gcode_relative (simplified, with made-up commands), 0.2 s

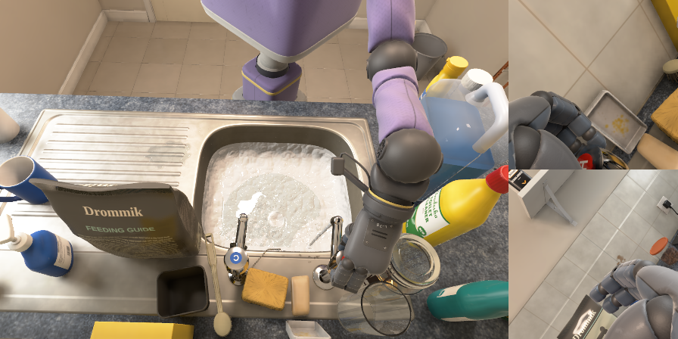R 407 -67 1285, 3 100 5, 100 -2 -8, 83, tips 17 -11 104, 26 92 107, 7 92 107. L 502 627 1055, 4 3 -100, -89 -46 -6, 31, tips 20 -17 105, 26 -64 107, 7 -64 107. Camera 685 590 1521, -36 -35 -86, -72 69 2

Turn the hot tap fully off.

T1 G91 G1 X0.0 Y0.1 Z0.0
T2 G91 G1 X-0.1 Y0.1 Z0.1 A0.1 B0.6 C-5.5 S16.3
